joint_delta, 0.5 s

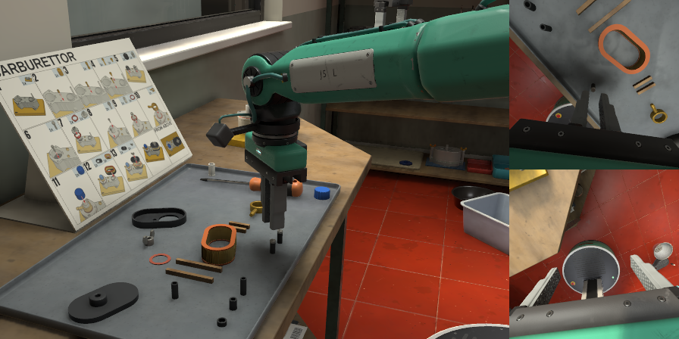R joints 101 37 -85 115 -77 96 -101, 487 -116 259, 0 0 -100, 0 -100 0, 110. L joints 90 104 -104 118 84 -78 75, 349 575 63, 0 0 -100, 87 -49 0, 17. Torso joints 578. Base. Camera -62 1171 404, 56 -75 -34, -80 -60 1

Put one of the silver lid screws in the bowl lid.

L478490476490485544504500
